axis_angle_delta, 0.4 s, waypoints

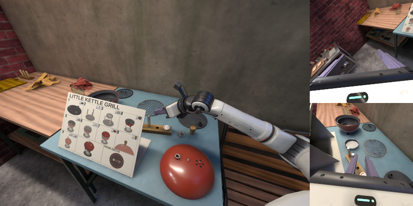R 586 -288 140, 77 21 -60, 24 -97 -3, 30. L 188 527 435, 80 33 -50, 15 -92 -37, 128. Base. Head -27 34. Camera 149 -40 526, 74 -38 -56, -45 -89 0

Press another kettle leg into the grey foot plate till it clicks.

right position: 1.6 4.6 -0.2; rotation: -0.36 0.74 0.56 15.7
left position: 0.0 0.0 0.0
base: 0.0 0.0 0.0
